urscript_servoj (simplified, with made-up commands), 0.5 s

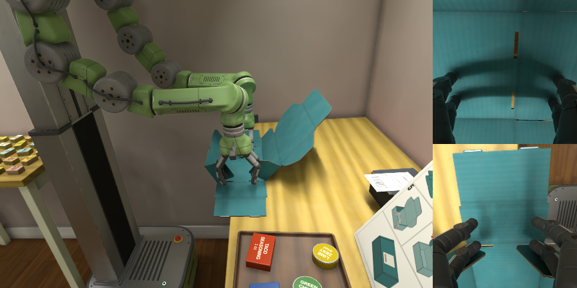R joints -3 -7 52 43 147 105 -29, 512 -173 52, 2 0 -100, -100 0 -2, 73, tips 18 -45 147, 18 44 147, -18 44 146, -18 -44 146. L joints -11 17 9 61 147 105 68, 531 109 15, 0 0 -100, 0 100 0, 126, tips 19 74 147, 18 -74 146, -18 -74 146, -18 74 146. Torso joints 807. Base. Camera 574 -867 521, -15 88 -44, 99 12 -10
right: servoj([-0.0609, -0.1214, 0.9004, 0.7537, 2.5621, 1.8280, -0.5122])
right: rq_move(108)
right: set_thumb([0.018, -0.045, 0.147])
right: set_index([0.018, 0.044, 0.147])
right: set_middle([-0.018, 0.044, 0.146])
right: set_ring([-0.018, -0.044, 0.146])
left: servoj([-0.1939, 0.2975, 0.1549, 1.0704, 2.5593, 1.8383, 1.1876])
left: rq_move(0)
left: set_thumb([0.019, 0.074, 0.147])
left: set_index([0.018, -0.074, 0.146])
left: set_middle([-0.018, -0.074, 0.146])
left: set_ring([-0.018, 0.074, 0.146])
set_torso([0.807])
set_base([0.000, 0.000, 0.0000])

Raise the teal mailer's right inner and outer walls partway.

right: servoj([0.1606, -0.5626, 0.9100, 1.1946, 2.6645, 1.4589, -0.2482])
right: rq_move(162)
right: set_thumb([0.018, -0.035, 0.146])
right: set_index([0.018, 0.032, 0.146])
right: set_middle([-0.018, 0.032, 0.145])
right: set_ring([-0.018, -0.032, 0.145])
left: servoj([-0.1907, 0.3028, 0.1343, 1.0502, 2.5813, 1.7994, 1.1950])
left: rq_move(19)
left: set_thumb([0.018, 0.069, 0.149])
left: set_index([0.018, -0.066, 0.149])
left: set_middle([-0.018, -0.072, 0.148])
left: set_ring([-0.018, 0.069, 0.149])
set_torso([0.806])
set_base([0.000, 0.000, -0.0001])
